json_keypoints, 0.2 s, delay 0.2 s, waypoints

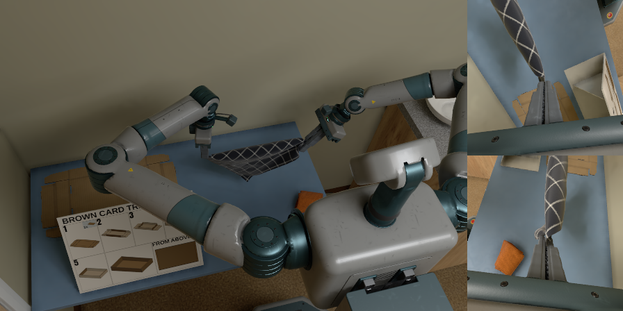R 562 -79 229, 0 57 -82, 100 0 0, 2. L 561 273 298, 0 0 -100, -96 27 1, 1. Base. Camera -306 437 1550, 55 -17 -82, -24 -97 4
{"right": {"points": [561.9, -146.9, 328.0, 550.9, -79.1, 229.0, 572.7, -79.0, 229.0]}, "left": {"points": [561.3, 272.6, 418.1, 550.4, 275.9, 298.1, 571.0, 270.0, 298.0]}, "base": [0.0, 0.0, 0.000]}

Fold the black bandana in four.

{"right": {"points": [563.4, -147.7, 354.9, 552.7, -85.2, 252.5, 572.7, -85.1, 252.5]}, "left": {"points": [561.3, 277.1, 401.0, 550.7, 279.3, 281.1, 570.5, 275.4, 281.0]}, "base": [0.1, 0.1, 0.000]}
